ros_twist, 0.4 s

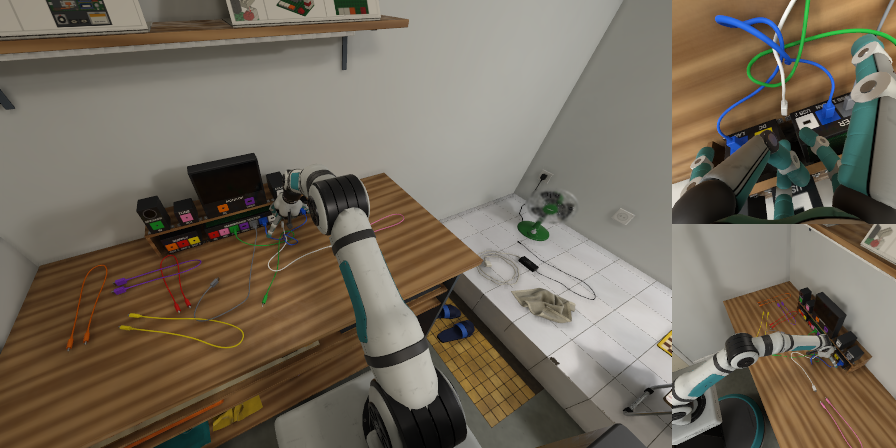R 837 19 73, 40 15 -91, 84 33 42, 41, tips 0 28 100, 102 -33 137, 17 23 147, -17 23 147, -101 -33 138. Base. Camera 20 153 783, 67 -30 -68, -41 -91 0

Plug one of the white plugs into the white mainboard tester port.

twist: {linear: {x: -0.031, y: -0.029, z: 0.028}, angular: {x: 0.09, y: 0.16, z: -0.55}}
gripper: {position: 0.041}
thumb: {thumb_x: 0.000, thumb_y: 0.000, thumb_z: 0.000}
index: {index_x: 0.005, index_y: -0.002, index_z: -0.005}
middle: {middle_x: 0.000, middle_y: 0.000, middle_z: 0.000}
ring: {ring_x: 0.000, ring_y: 0.000, ring_z: 0.000}
little: {little_x: -0.006, little_y: -0.002, little_z: -0.005}
cmd_vel: {linear: {x: 0.000, y: 0.000}, angular: {z: 0.000}}
